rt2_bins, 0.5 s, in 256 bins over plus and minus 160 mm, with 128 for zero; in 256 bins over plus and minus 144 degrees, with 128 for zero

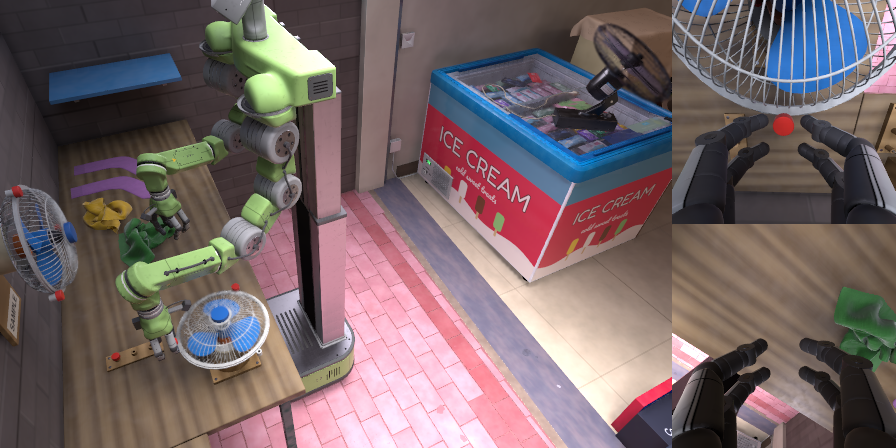R 379 -33 184, 0 0 -100, 65 -76 0, 35, tips 19 -25 146, 18 25 146, -18 25 146, -18 -25 146. L 477 378 160, 0 0 -100, 0 100 0, 35, tips 19 25 146, 18 -25 146, -18 -25 146, -18 25 147. Base. Camera 354 1164 1196, -32 -67 -68, -90 43 0

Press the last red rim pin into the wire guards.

0 128 128 128 128 128 128 184 128 128 128 128 128 128 128 128 128 128 128 128 143 127 137 128 128 137 218 128 120 126 128 140 125 128 138 125 128 117 126 128 128 128
